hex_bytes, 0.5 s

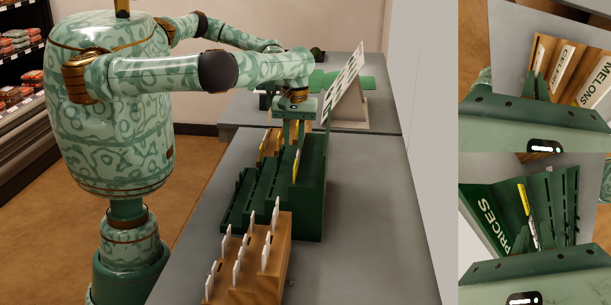R 160 543 1326, 0 100 -1, -98 0 20, 24. L 146 649 1930, 0 100 1, 98 0 -21, 4. Base. Camera 778, -1 39 92, 100 1 0

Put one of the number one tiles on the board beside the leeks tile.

AA2A3491D800800800C85291964662800800800FFF800800800
